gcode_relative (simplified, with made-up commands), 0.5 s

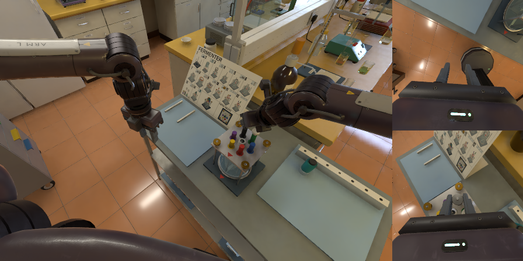R 597 -25 265, 49 30 -82, 52 -85 0, 26. L 430 279 271, 0 0 -100, -19 -98 0, 37. Base. Camera 129 24 749, 60 18 -78, 29 -96 0

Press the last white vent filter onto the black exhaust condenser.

T1 G91 G1 X0.0 Y0.2 Z-9.8 A0.0 B0.0 C0.0 S0.1
T2 G91 G1 X-0.4 Y0.1 Z0.2
